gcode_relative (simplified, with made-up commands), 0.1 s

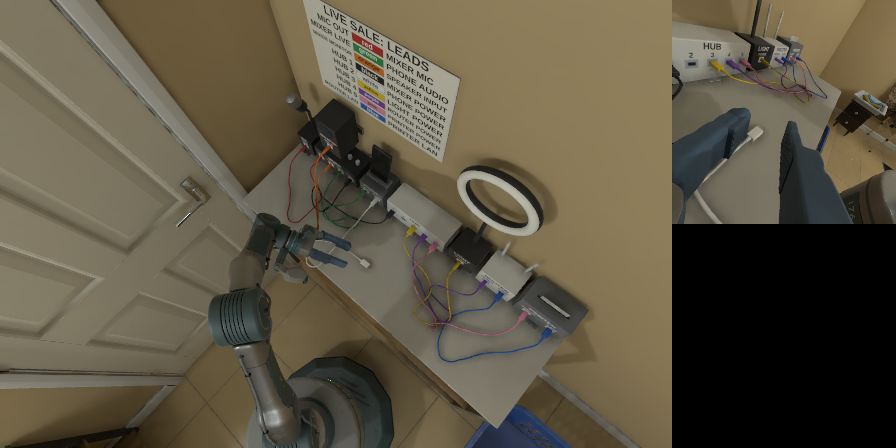R 503 91 930, 11 -93 -36, -98 -16 11, 40. Base. Camera 273 -178 2046, 27 28 -92, 45 -88 -14

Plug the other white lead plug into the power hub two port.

G91 G1 X6.3 Y-7.3 Z-7.5 A-0.5 B0.0 C-1.1 S39.9
